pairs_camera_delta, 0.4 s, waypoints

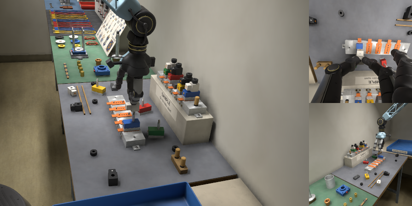R -77 -21 1111, -12 85 52, -32 -53 79, 5, tips 0 -14 176, 30 95 176, 0 14 179, -30 94 176. Camera 681, 9 -88 -47

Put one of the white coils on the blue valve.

position x=-2 y=+8 z=+5 rotation rx=-0.2 ry=-0.6 rz=-0.1 grip=-5 thumb thumb_x=+0 thumb_y=+14 thumb_z=-7 index index_x=+0 index_y=+0 index_z=+0 middle middle_x=+0 middle_y=-25 middle_z=-12 ring ring_x=+0 ring_y=+0 ring_z=+0
